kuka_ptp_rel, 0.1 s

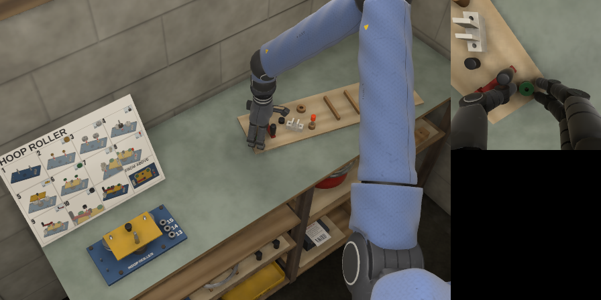R joints 11 125 -68 107 -31 20 24, 254 -901 32, 0 0 -100, 36 93 0, 35, tips 0 -29 177, 15 28 178, -15 28 178. Torso joints 562. Base. Camera 376 228 1407, 0 -62 -79, -100 2 -2

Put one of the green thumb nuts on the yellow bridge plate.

GRIP(31.7)
SET_thumb({thumb_x 0.0, thumb_y 2.5, thumb_z 0.0})
SET_index({index_x 0.0, index_y -3.6, index_z -0.1})
SET_middle({middle_x 0.0, middle_y -3.0, middle_z 0.0})
